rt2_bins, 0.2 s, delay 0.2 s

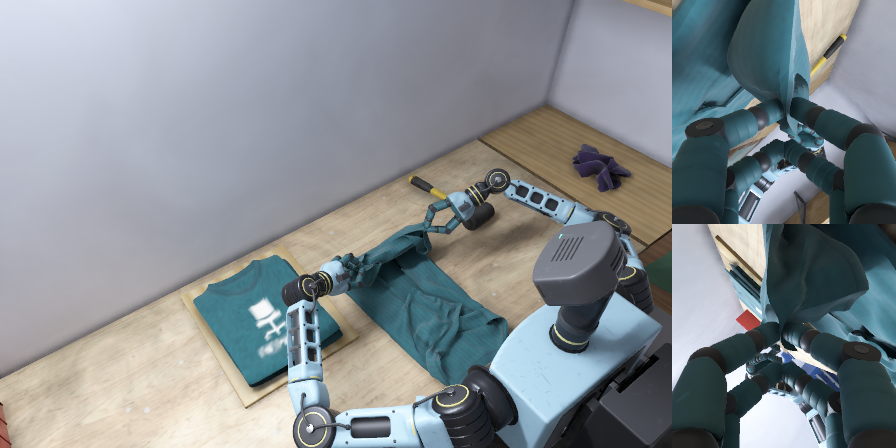R 563 -137 1017, 23 86 -46, -72 -17 -67, 0, tips 18 -8 130, 19 7 129, -19 4 130, -19 -7 130. L 558 123 1019, 23 -86 -46, 72 -17 68, 0, tips 19 9 129, 19 -5 128, -19 -5 127, -19 5 127. Base. Camera -155 610 2049, 60 -37 -71, -56 -83 -5

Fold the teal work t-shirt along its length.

0 125 128 127 127 124 131 255 128 128 128 128 128 128 128 128 128 128 128 128 125 128 127 129 124 126 255 128 128 128 128 128 128 128 128 128 128 128 128 128 128 128
